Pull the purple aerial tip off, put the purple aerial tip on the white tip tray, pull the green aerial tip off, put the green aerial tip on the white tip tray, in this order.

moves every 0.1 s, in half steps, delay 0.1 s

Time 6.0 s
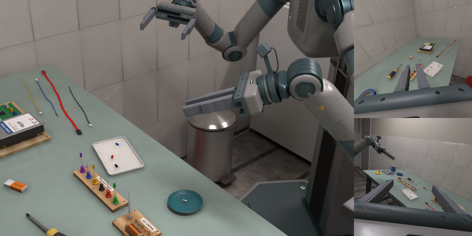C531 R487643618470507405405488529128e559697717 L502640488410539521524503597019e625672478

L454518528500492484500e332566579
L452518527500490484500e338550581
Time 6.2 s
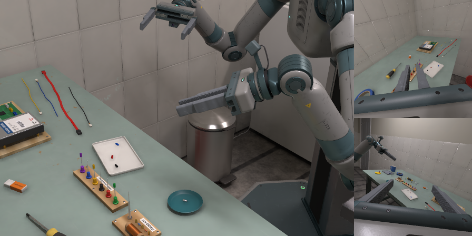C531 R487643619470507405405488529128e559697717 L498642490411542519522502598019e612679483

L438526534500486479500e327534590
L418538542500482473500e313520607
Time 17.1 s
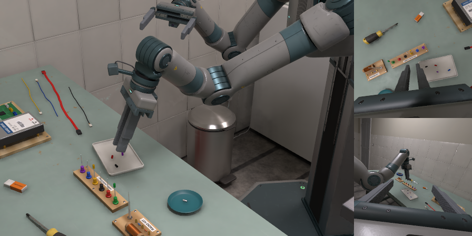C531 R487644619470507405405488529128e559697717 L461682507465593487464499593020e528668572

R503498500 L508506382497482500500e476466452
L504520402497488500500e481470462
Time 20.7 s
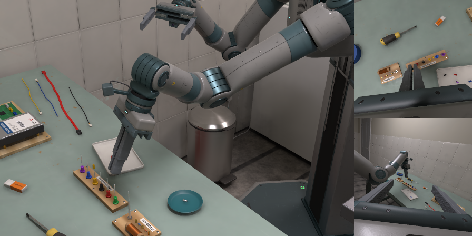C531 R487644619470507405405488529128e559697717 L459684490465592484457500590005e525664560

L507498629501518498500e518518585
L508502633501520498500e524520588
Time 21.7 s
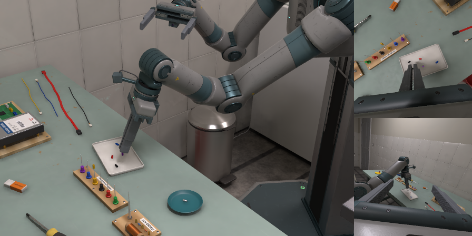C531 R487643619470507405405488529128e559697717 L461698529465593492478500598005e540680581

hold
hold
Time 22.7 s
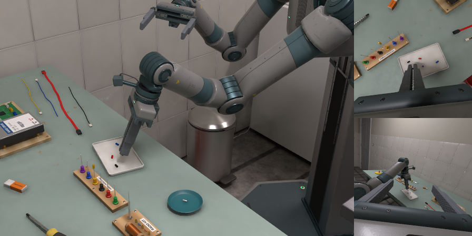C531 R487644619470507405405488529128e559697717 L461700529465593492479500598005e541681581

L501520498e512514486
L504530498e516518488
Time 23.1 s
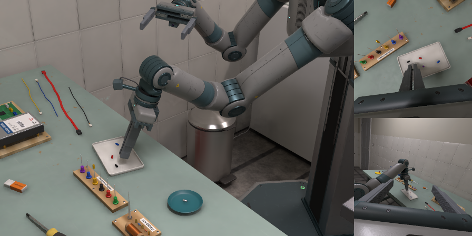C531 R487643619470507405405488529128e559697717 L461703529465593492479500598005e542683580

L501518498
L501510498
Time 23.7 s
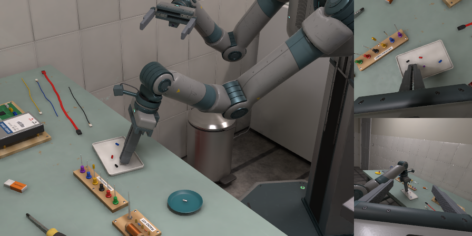C531 R487643619470507405405488529128e559697717 L461707529465593492479500598006e544684580

hold
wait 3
L501486498
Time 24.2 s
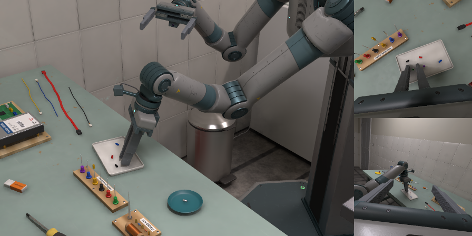C531 R487643619470507405405488529128e559697717 L461707529465593492479500598020e544684580

L501470498
L501442498499500502500
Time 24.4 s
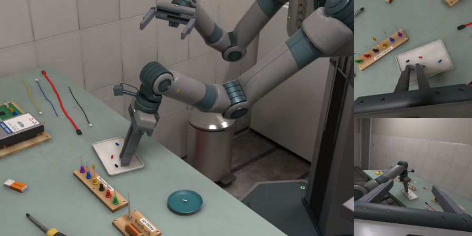C531 R487643619470507405405488529128e559697717 L461706529465593492479500598020e544684580

L501418498499500504500
L500394500499500507500e463464491
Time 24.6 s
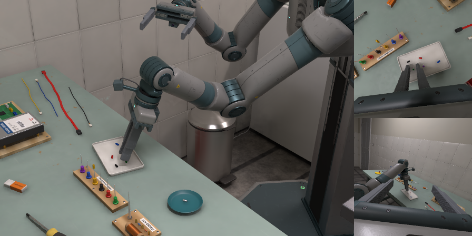C531 R487644619470507405405488529128e559697717 L461701529464593492479500598020e543683580

L500380500499500507500e457458486
L500384500499500507500e457454489
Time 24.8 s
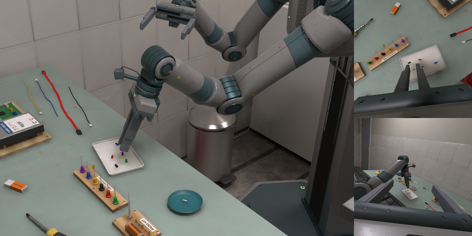C531 R487643619470507405405488529128e559697717 L461692529462592492479500598020e540680580

L500398497498500506540e455446509
L501424498499500504540e462448522
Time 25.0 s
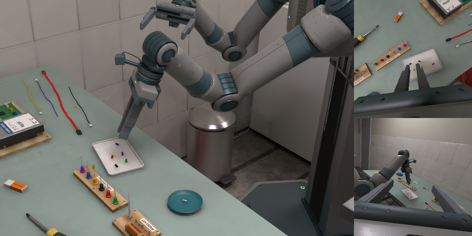C531 R487643619470507405405488529128e559697717 L461683529460591491479500598020e536677578

L502448501500500503540e470458525
L502470501500500503540e483474517
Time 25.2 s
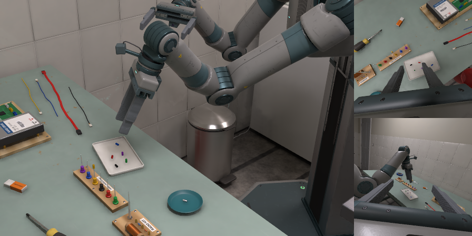C531 R487644619470507405405488529128e559697717 L461676529459591491479500598071e533672580

L501486498500500500540
L501494498500500500529
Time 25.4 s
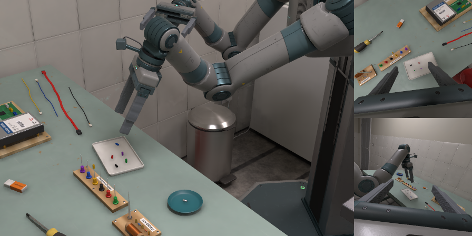C531 R487644619470507405405488529128e559697717 L461674529458591491479500598111e531670582

hold
hold
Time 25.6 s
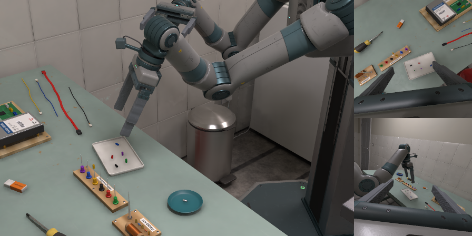C531 R487643619470507405405488529128e559697717 L461674529459591491479500598128e531669582

hold
hold
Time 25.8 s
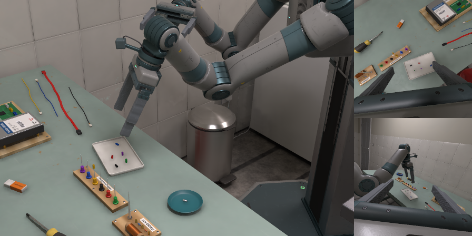C531 R487643619470507405405488529128e559697717 L461674529459591491479500598128e531669582

hold
hold
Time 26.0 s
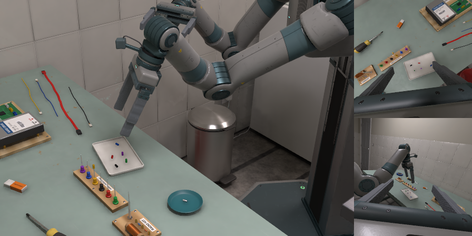C531 R487643619470507405405488529128e559697717 L461674529459591491479500598128e531669582

hold
hold
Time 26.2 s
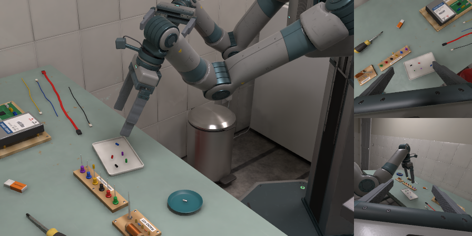C531 R487643619470507405405488529128e559697717 L461674529459591491479500598128e531669582

done
